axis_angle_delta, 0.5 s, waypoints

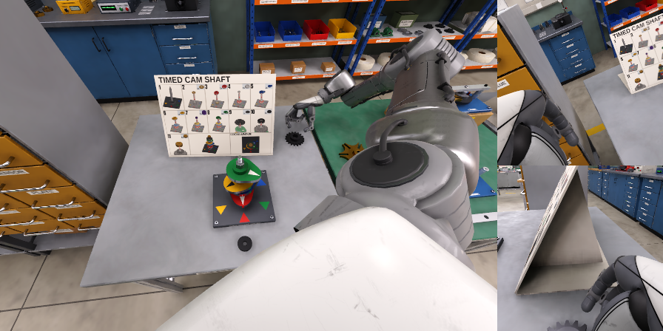R 476 -584 49, -29 48 -83, 85 53 0, 34, tips 14 16 125, 16 85 127, 7 47 80, -11 44 71. L 460 333 368, -11 -20 -97, -89 46 0, 34, tips 14 -16 125, 16 -86 126, 7 -47 80, -11 -44 71. Base. Head -37 53. Camera 113 -46 613, 48 -36 -80, -61 -79 0

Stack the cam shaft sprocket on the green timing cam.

right position: -1.0 1.4 -3.3; rotation: 0.08 0.07 -0.99 0.5; gripper: 2.0; thumb: 0.1 0.6 -0.2; index: 0.1 -0.6 -0.2; middle: 0.0 0.0 -0.2; ring: 0.0 0.0 -0.1
left position: 0.0 0.0 0.0; gripper: 3.4; thumb: -0.1 0.0 0.0; index: 0.0 0.0 0.1; middle: 0.0 0.0 0.0; ring: 0.0 0.0 0.0
base: 0.0 0.0 0.0
